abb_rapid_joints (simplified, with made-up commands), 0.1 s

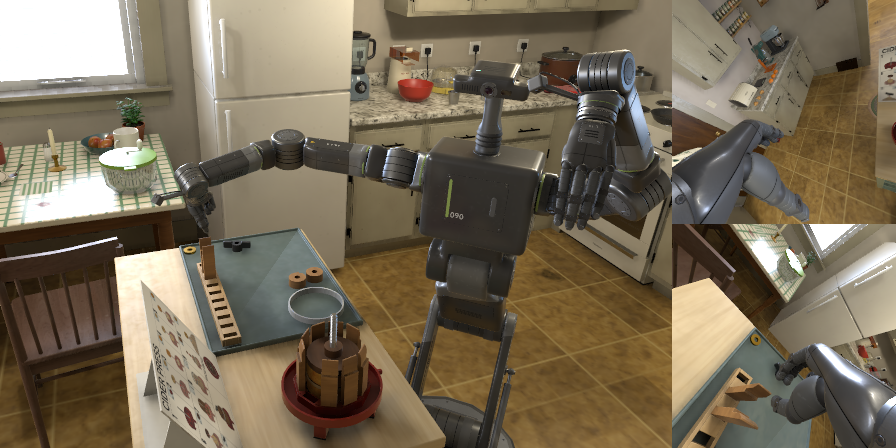R joints 123 84 -130 60 65 -109 100, 224 -746 183, -18 19 -97, -71 -70 0, 22, tips 15 28 124, 23 65 125, 7 65 125, -10 41 66, -22 39 60. L joints 118 23 -52 56 63 -112 25, 530 213 590, 0 0 -100, -100 0 0, 96, tips 15 12 123, 21 -106 124, 4 -106 125, -13 -107 122, -28 -104 102. Torso joints 361. Base. Camera 1484 210 999, -82 -35 -46, -40 91 3
T_ROB_R: MoveAbsJ [122.7,84.1,-130.1,59.8,65.0,-108.9,100.5], v10, fine, tool0;
T_ROB_R: g_MoveTo 22.0;
T_ROB_R: Set_thumb [15.1,27.9,124.4];
T_ROB_R: Set_index [23.2,64.8,125.1];
T_ROB_R: Set_middle [6.6,65.2,124.9];
T_ROB_R: Set_ring [-10.1,40.7,65.7];
T_ROB_R: Set_little [-21.7,38.8,59.5];
T_ROB_L: MoveAbsJ [118.2,22.9,-52.4,56.3,62.5,-112.4,25.3], v10, fine, tool0;
T_ROB_L: g_MoveTo 96.0;
T_ROB_L: Set_thumb [15.0,12.0,123.1];
T_ROB_L: Set_index [21.1,-105.6,124.2];
T_ROB_L: Set_middle [4.0,-106.2,125.3];
T_ROB_L: Set_ring [-12.5,-106.9,121.5];
T_ROB_L: Set_little [-28.1,-104.4,102.2];
Set_torso [360.7];
Set_base [0.0,0.0,0.0];

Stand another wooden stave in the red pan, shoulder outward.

T_ROB_R: MoveAbsJ [116.9,83.9,-128.3,59.2,66.9,-105.5,102.2], v300, fine, tool0;
T_ROB_R: g_MoveTo 21.6;
T_ROB_R: Set_thumb [15.2,27.9,124.4];
T_ROB_R: Set_index [23.2,64.3,125.1];
T_ROB_R: Set_ring [-10.2,40.8,65.8];
T_ROB_R: Set_little [-21.4,38.7,59.5];
T_ROB_L: MoveAbsJ [118.0,23.1,-52.3,56.7,62.6,-112.4,25.5], v20, fine, tool0;
Set_torso [361.6];
